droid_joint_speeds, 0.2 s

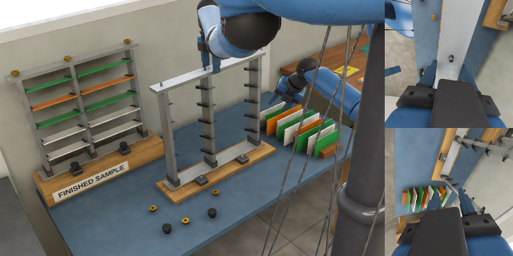R joints 3 -23 128 0 -70 -127, 418 -235 362, 58 -3 -81, 68 56 47, 46. L joints -29 59 40 0 -99 119, 646 -103 478, -1 0 -100, 100 0 -1, 56. Torso joints 840. Base. Camera -483 733 1074, 72 -46 -52, -58 -81 -7

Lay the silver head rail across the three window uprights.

[0.00, 0.00, 0.00, 0.00, 0.00, 0.00, 0.51, 0.00, 0.00, -0.04, 0.00, 0.04, 0.00, 0.51, 0.000, 0.000, 0.000, 0.00]
